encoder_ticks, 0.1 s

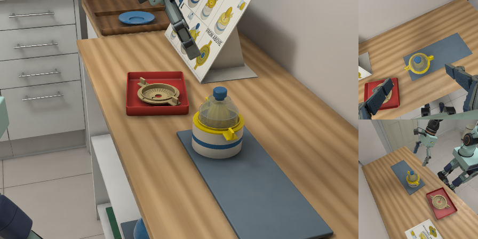R joints -87 25 -93 106 -142 -51 -28, 541 103 1137, 45 7 -89, 16 -99 1, 138. Torso joints 335. Camera 529 -868 1526, -1 86 -51, 100 2 2
1057,2331,986,3259,432,1462,1733,138,335

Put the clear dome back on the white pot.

done
